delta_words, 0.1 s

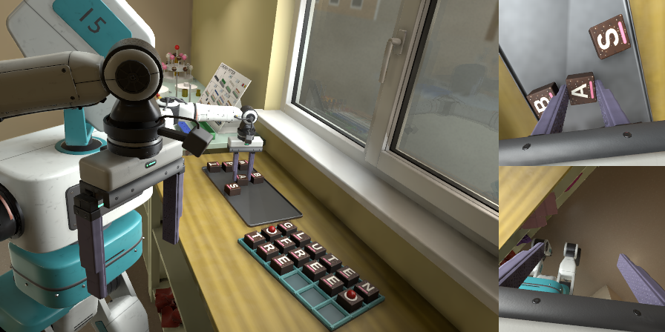R -118 356 435, 0 100 0, -49 0 -87, 128. L 41 695 1389, 0 100 0, -97 0 -26, 45. Base. Camera 726, 4 42 91, 99 -10 0

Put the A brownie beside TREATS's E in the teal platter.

R right 0 L up 2 close 1 B500500500
